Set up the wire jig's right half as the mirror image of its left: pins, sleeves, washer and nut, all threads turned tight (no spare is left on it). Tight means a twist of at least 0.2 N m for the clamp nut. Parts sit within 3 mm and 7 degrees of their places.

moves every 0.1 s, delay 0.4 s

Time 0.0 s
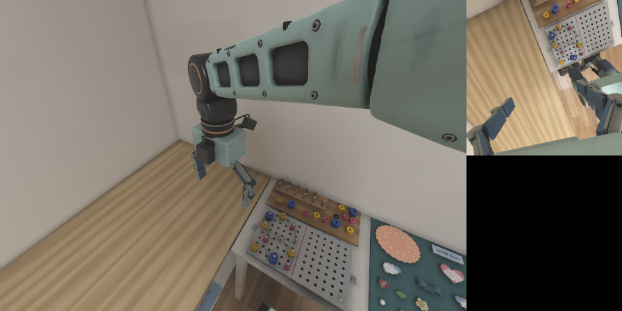C541 R492595320501600496579497438138e537505251

hold
B496498500
B484492500
B470485499
B459479499
B455476499
B458478499
B467483499
B480490500
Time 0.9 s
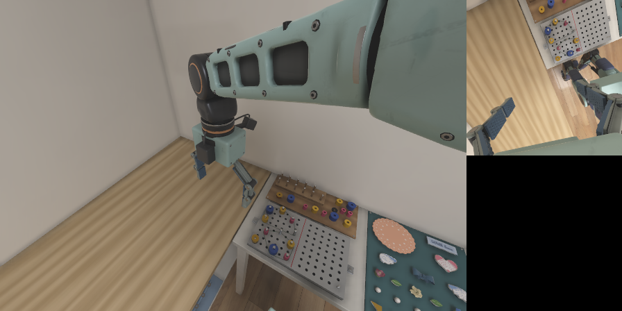C541 R492595320501600496579496438138e538505254

hold
hold
hold
hold
hold
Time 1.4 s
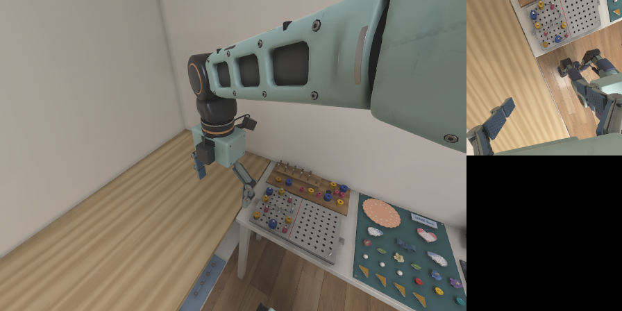C541 R492595321501600497579497438138e537505251

hold
R511505508500500500460
R522510518501499500460
R533515526501498500460
R538517530502498499460
R541518532502499499460
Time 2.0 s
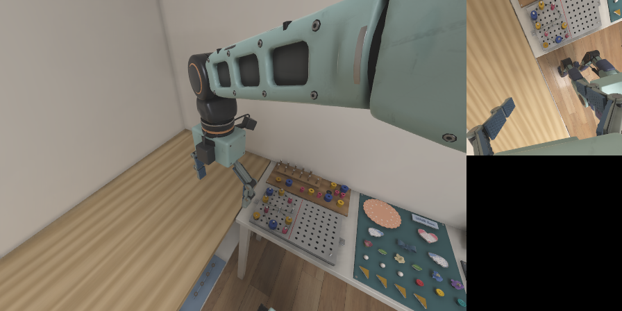C541 R493595321501600496579497438138e538505252

R541518533502499499460
R541519533502498499460
R541519532502498499460
R540519532503498500460
R542519532503498499472
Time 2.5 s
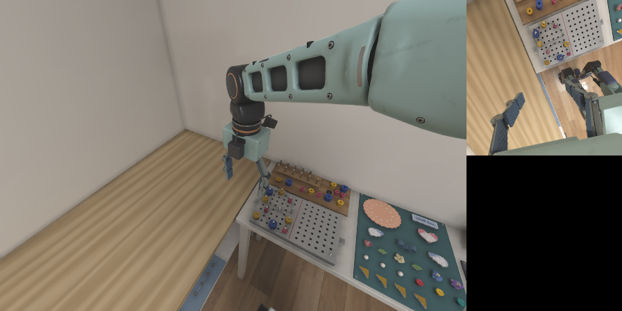C541 R514605338502600499581497441077e542508260

R541519532
R540520532502499499500
R541520533503498499500
R541520532503498499500
R540521532502498499500
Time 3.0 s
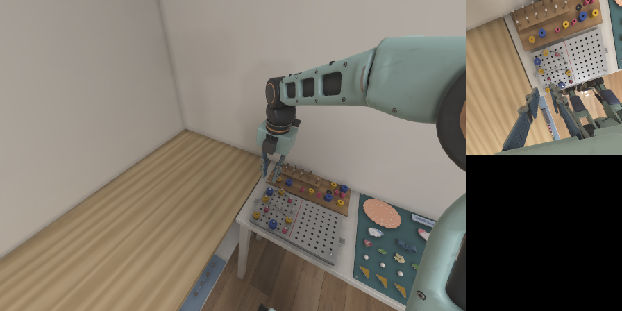C541 R534614353503600501583498444021e549514273

R540522532502498499500
R540522531503498499500
R538522530
R534522527502499499500
R528521522502499499500
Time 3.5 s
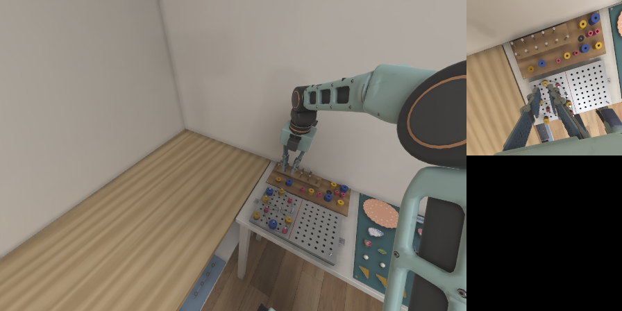C541 R558627373504600504585499447020e558526287

R520516516502499500500
R512512510502499500500
R505509505
R501507502
hold
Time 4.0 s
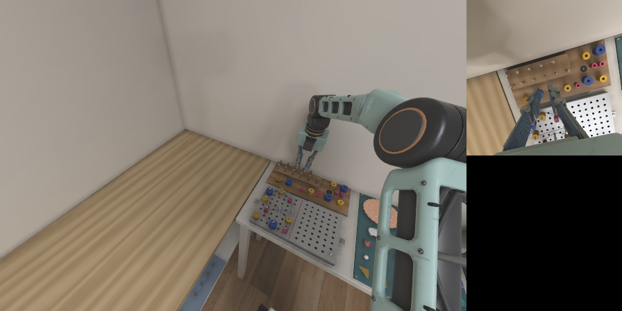C541 R574637385505600507586499448020e565539298

R499501500
hold
hold
hold
R499516500
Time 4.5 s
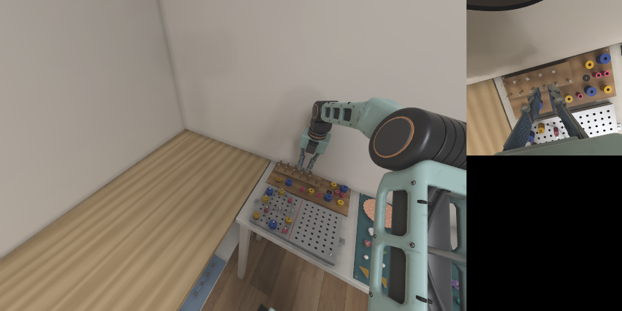C541 R577641387505600508586500449020e566541299

R499529500
R499526500
R500511500
R500503500
hold
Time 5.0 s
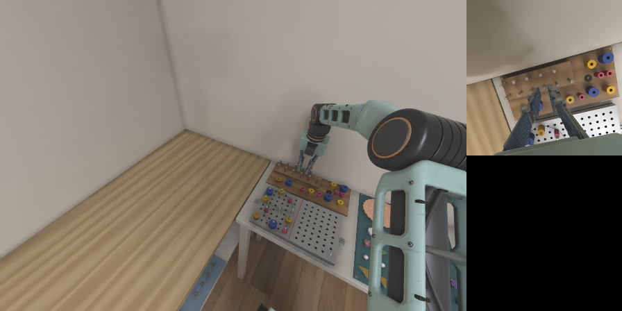C541 R576649387505600508586500449020e566543300

hold
R501500500500500500480
hold
R500500500
hold
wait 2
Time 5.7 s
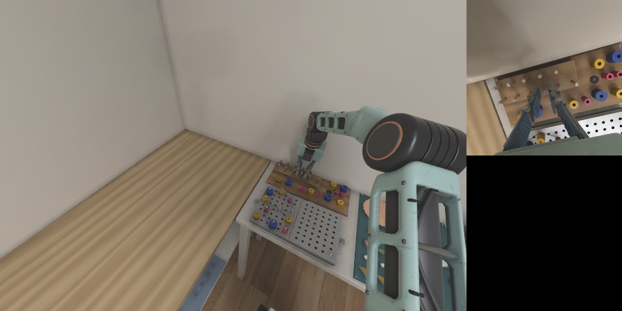C541 R576650387505600509586500449020e566545302

hold
hold
hold
hold
hold
hold
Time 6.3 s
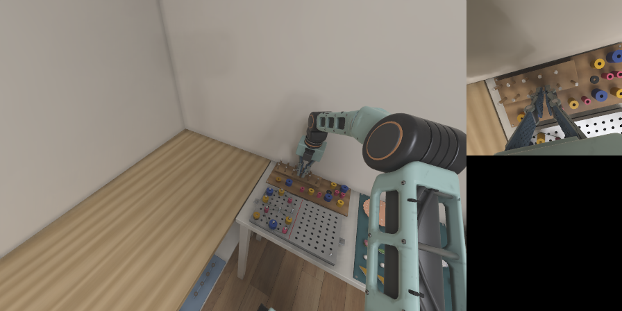C541 R576650387505600509586500449007e566545302

R500487500e503495496
R500474497
R497471482
R493480464
R492487454
R492493451
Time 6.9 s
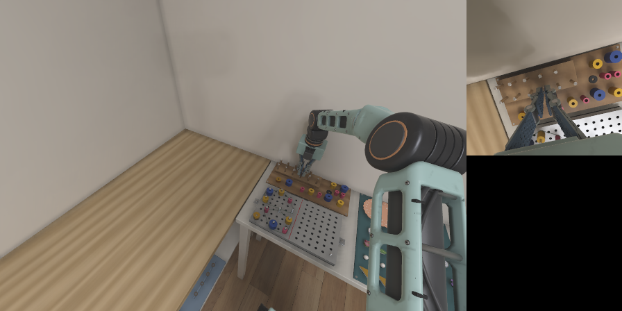C541 R576645387505599509586500449006e566542300

R492498450
R491500449
R491501449
R491502449
R491503450
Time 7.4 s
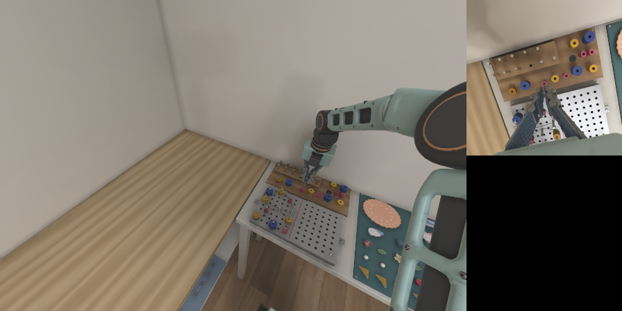C541 R572639361505599510586500449006e564523282

R491504449
R491505450
R492506450499500500500
R493507456
R494509463
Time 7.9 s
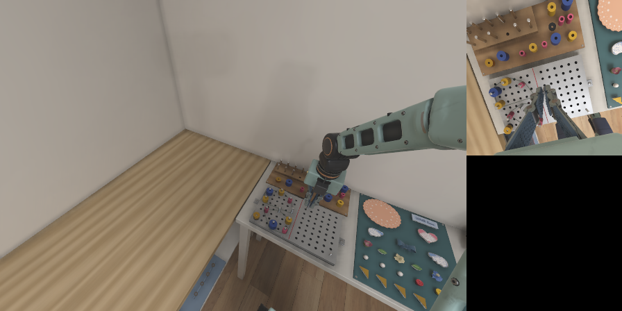C541 R567640336505599509586501449006e558511264

R496510474
R497509484
R498507491
R499505497
R500504500
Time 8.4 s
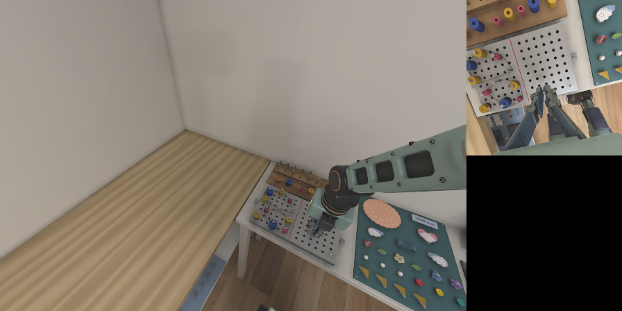C541 R564645313505599509586500449006e553506253

hold
hold
hold
hold
R500500499
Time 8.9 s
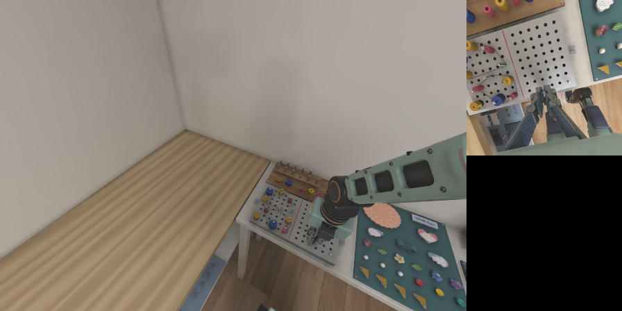C541 R563647312505600509586500449006e554507254

R499501499
R499503500
R500505500
R500506500
R500506500
R500506500
R500506500
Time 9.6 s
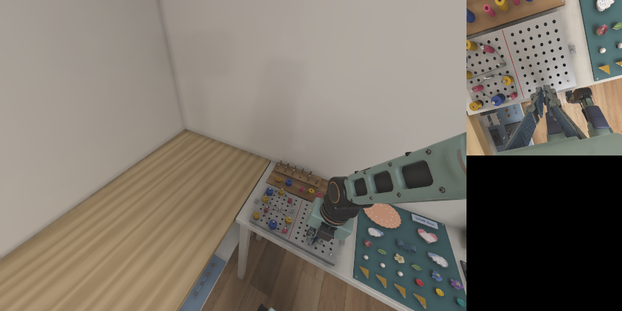C541 R563648312505600509586500449006e554507255

R500504500
hold
hold
R500500500500500500513
hold
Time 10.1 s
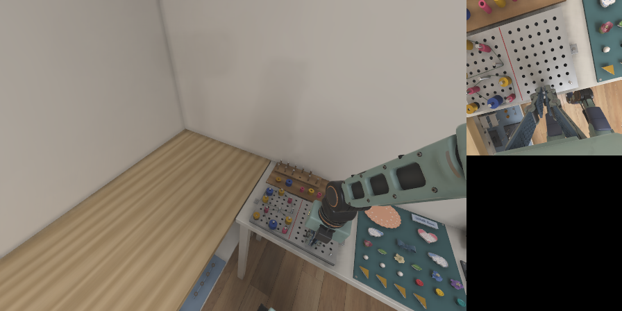C541 R563651312505600509586500449006e555508258

hold
hold
hold
hold
hold
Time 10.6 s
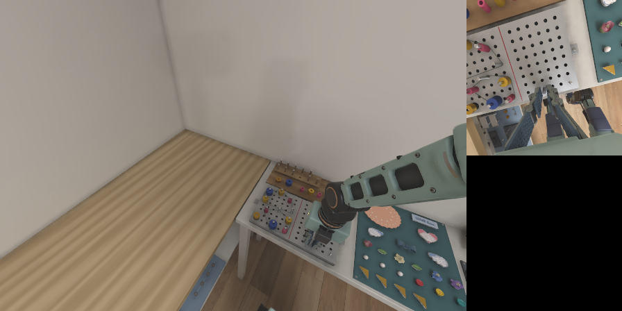C541 R563651311505600509586500449020e555508258

R501486502
R503473507
R509472522
R516479539
R520487548
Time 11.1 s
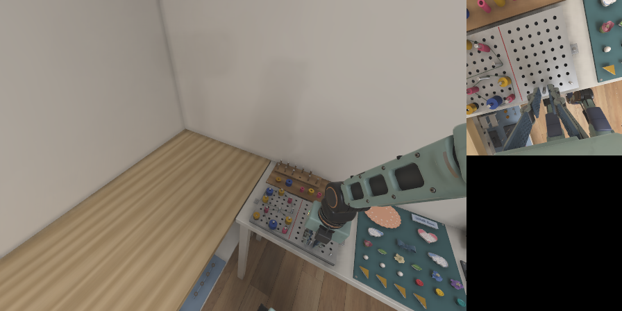C541 R563649312505600509586500449020e554507255

R522491549
R522495550
R522497551e521520531
R521500551
R522501551
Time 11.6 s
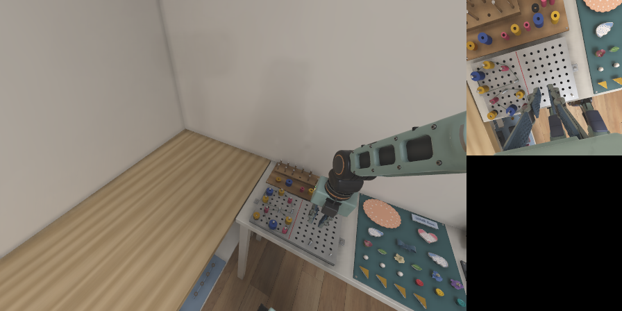C541 R572638332505600508586500449020e559510261

R522503550
R522504550
R519507545
R515508537
R511509528
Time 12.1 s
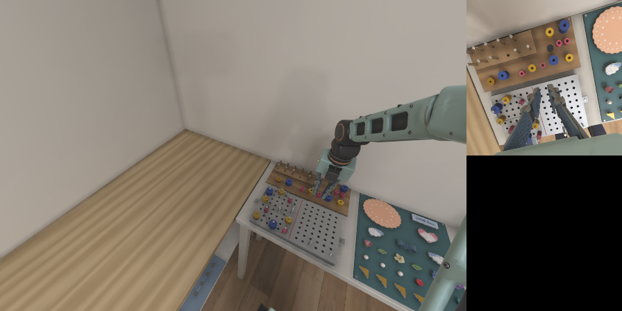C541 R582638357505600508586500449020e569523280

R508509517
R504507509
R501505503
hold
R500502500
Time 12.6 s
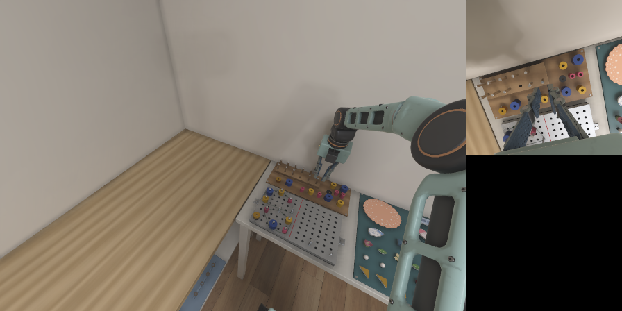C541 R591642377505600508586500449020e573537293

hold
hold
hold
R500509500
R500518500
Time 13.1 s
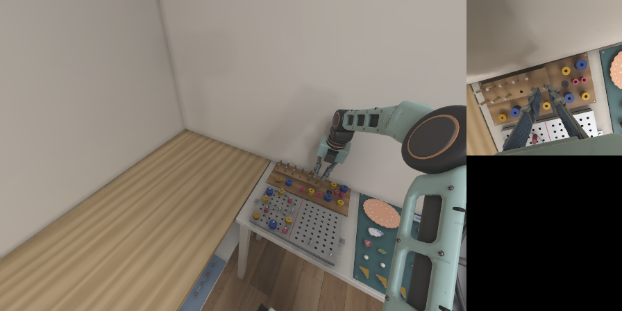C541 R592644378505600508586500449020e573538294

R500517500
R500509500
R500503500
hold
hold
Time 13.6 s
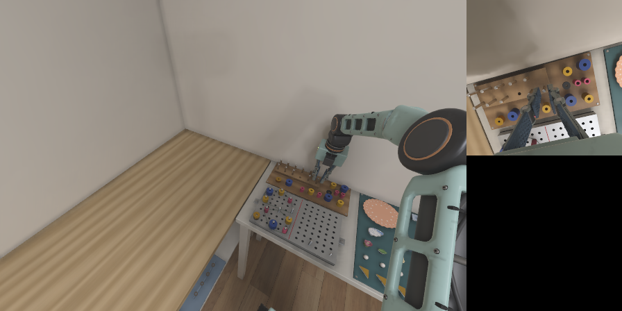C541 R592649378505600508586500449020e574540295

R500500500500500500480
hold
hold
hold
hold
hold
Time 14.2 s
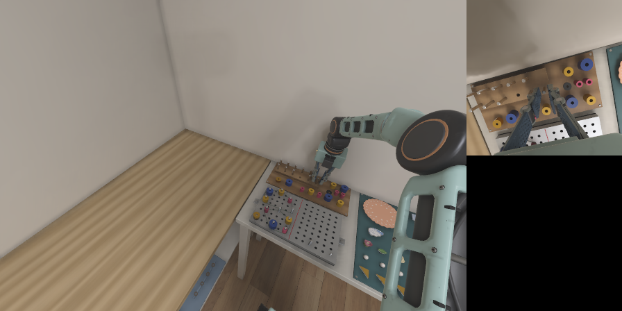C541 R592650378505599509586500449013e574540295

hold
hold
R500485500
R498472497
R489471482
R478481465
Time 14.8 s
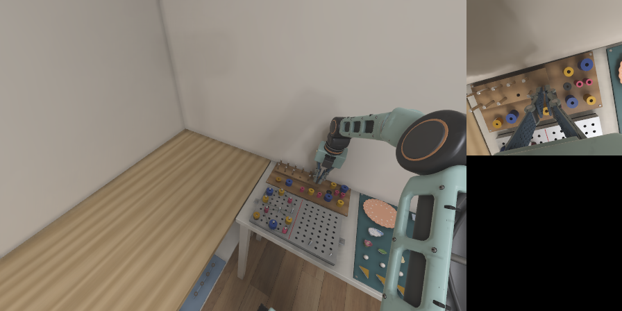C541 R592650378505599509586500449006e574540295

R472488455
R471494453
R471499452
R470500452
R470502453
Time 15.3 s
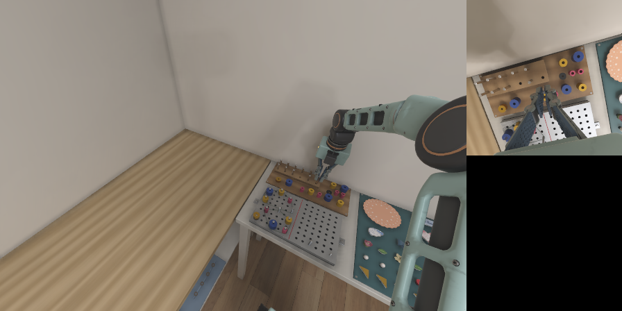C541 R585639368506599510586500449006e569526284

R470504453
R471505453
R471506454
R475508459
R478510465
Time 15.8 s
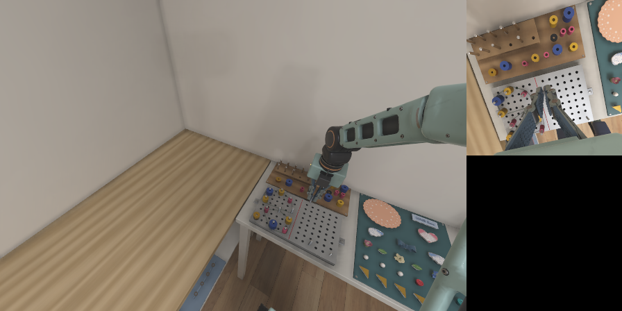C541 R569639342506599510586500449006e559512267

R484509476
R490509485
R495508492
R499507497
R500504500
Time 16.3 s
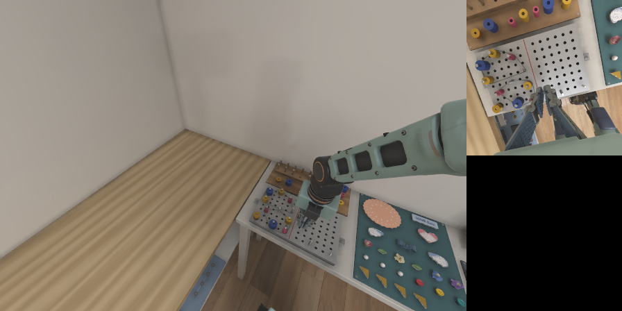C541 R555644319505599509586500449006e551507256

hold
hold
hold
hold
hold
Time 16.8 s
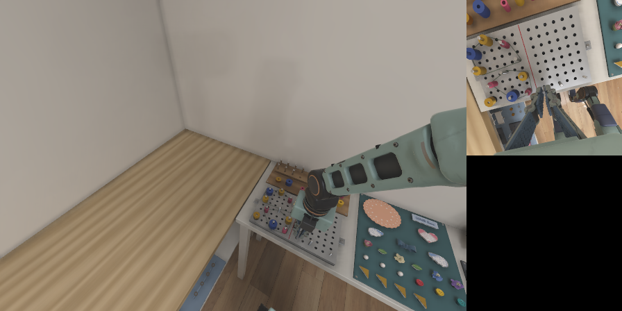C541 R554646317505600509586500449006e551507257

hold
R500500501
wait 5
R500502499
R500504499
R499506500
R500506500
R500506500
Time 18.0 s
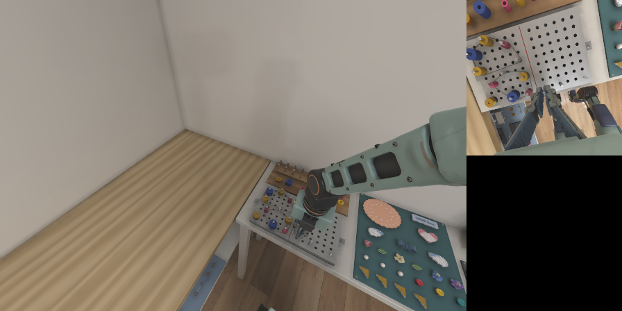C541 R554647317505599509586500449006e551507258

R500506500
R500505500
R500503500e505502503
hold
hold
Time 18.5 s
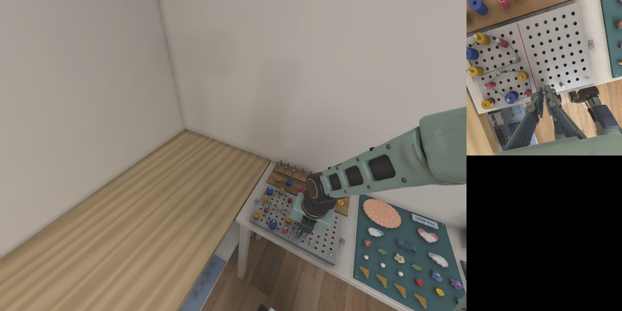C541 R554650317505600509586500449006e552509260

hold
R500500500500500500513
hold
hold
hold
hold
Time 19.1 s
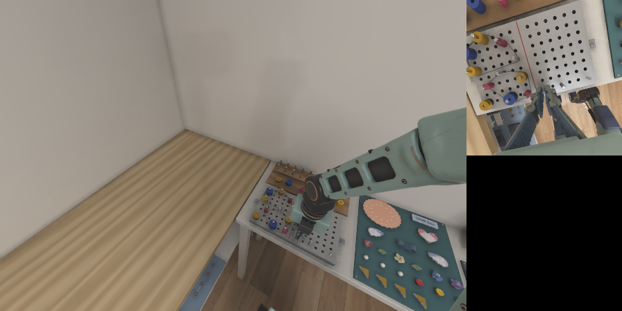C541 R554651317505599509586500449006e553509261

hold
hold
R501487502
R503474507
R510472522
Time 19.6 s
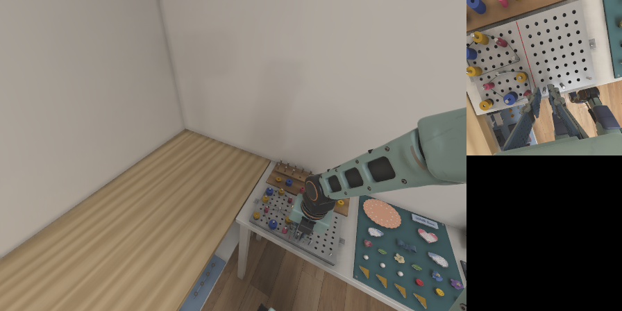C541 R554651317505599509586500449020e553509261

R518478538
R522486548
R523491550
R523495550
R523497550
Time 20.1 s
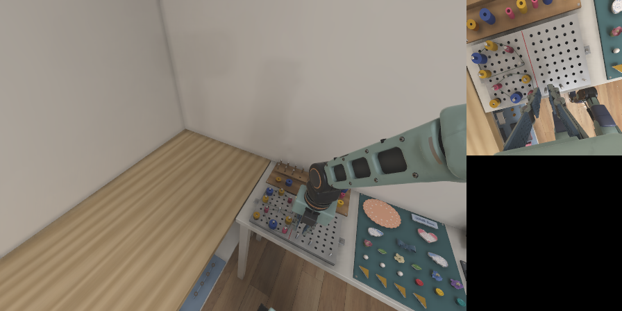C541 R558640326505599509586500449020e554508259

R523500550
R524501551
R524503551
R523505550
R520507543
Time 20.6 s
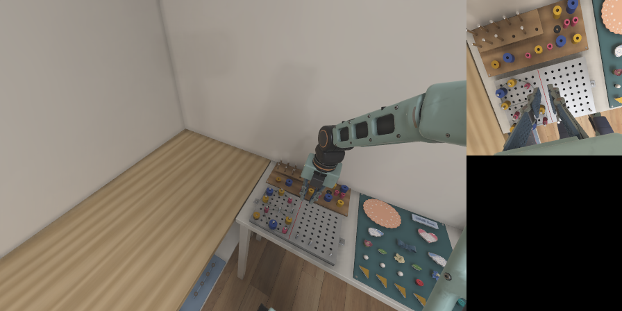C541 R569637351505600508586500449020e563518276

R517508537
R512508527
R508508517
R504507508
R501506503
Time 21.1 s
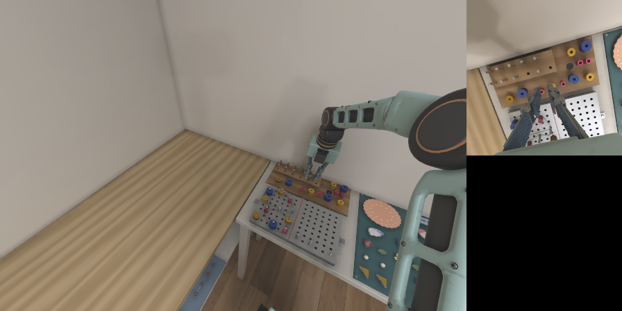C541 R581640376505600507586500449020e569535293

R500503501
hold
hold
hold
R499510500
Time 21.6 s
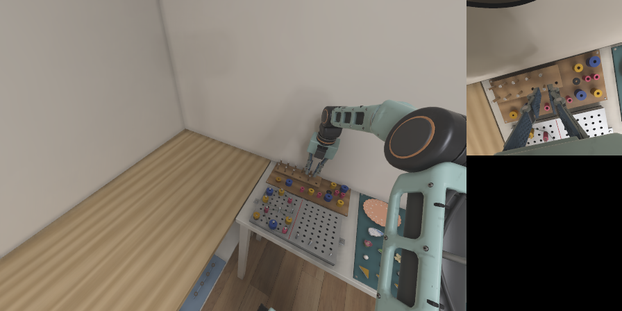C541 R584644383505600508586500449020e570540297

R499518500
R500517500
R500509500
hold
hold
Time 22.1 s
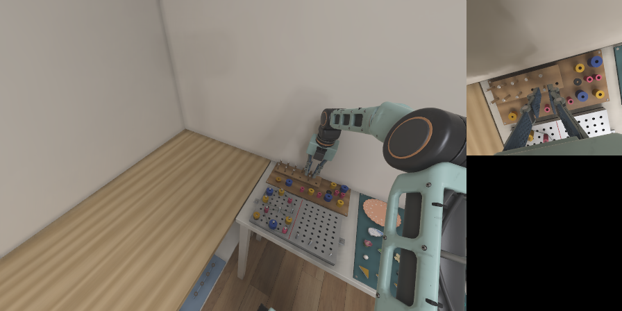C541 R584649383505600508586500449020e570541298

R500500500
R500500500500500500480
hold
hold
hold
hold
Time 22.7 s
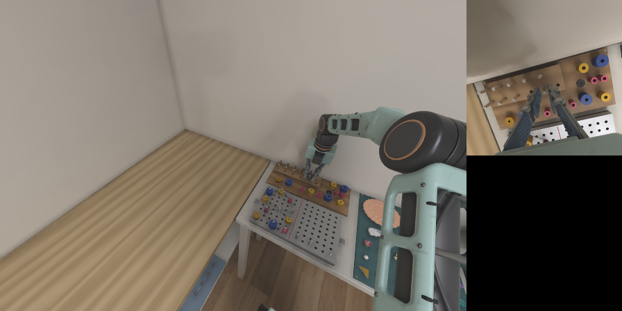C541 R584650383505599509586500449019e570542298

hold
hold
hold
R500486500
R500474497
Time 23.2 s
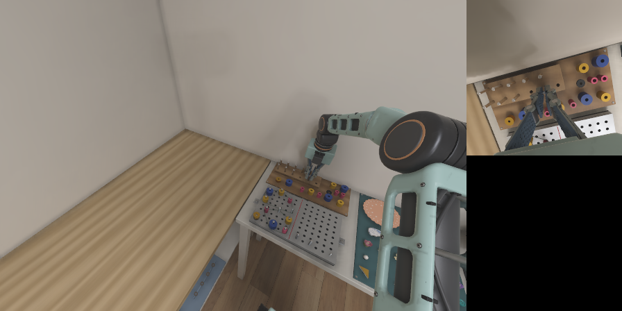C541 R584650383505599509586500449006e570542298

R498471481
R497479463
R496487452e500464464
R496494447
R496499448
R495500447
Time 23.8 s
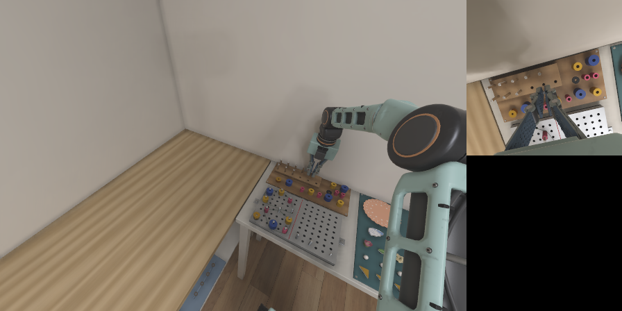C541 R583641377505599509586500449006e569532290

R496502447
R496503447
R496505448
R495507449
R496508455
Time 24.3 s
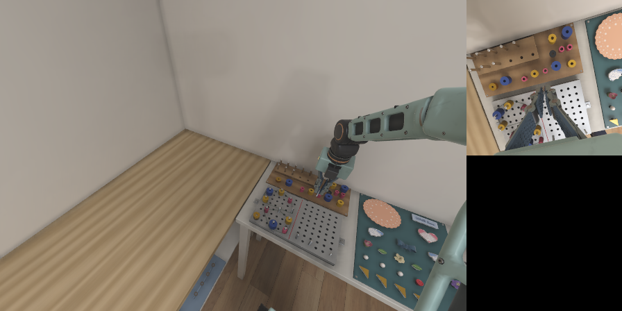C541 R581639349505599510586500449006e566516270

R497509461
R498509472
R498510482
R499508492
R500506498
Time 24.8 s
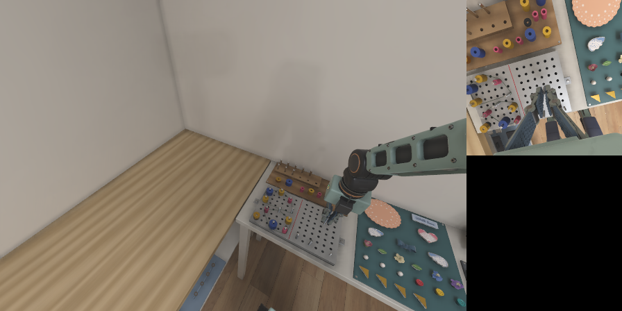C541 R579642322505599509586500449006e561509256

R500503500
hold
hold
hold
R500501500
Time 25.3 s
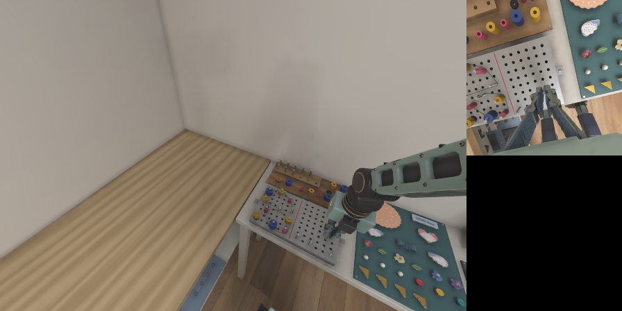C541 R578646316505600509586500449006e561508256

R500502500
R500503500
R500505500
R500506500
R500506500
R500505500
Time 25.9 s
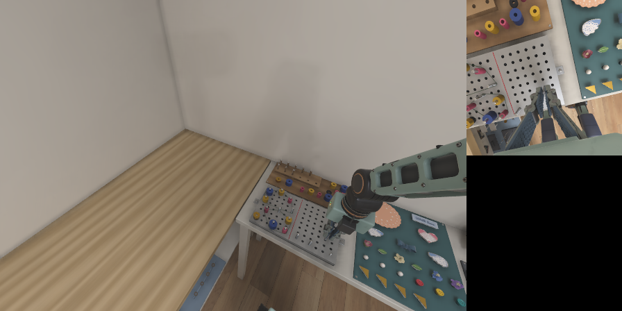C541 R578647316505600509586500449006e561509257

R500505500
R500504500
hold
R500501500
hold
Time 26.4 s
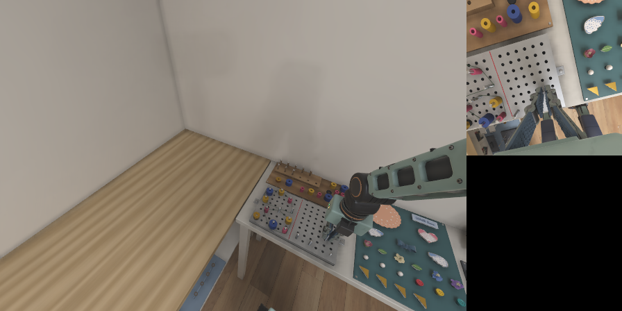C541 R578650316505600509586500449006e562510259

hold
R500500500500500500513
hold
hold
hold
hold
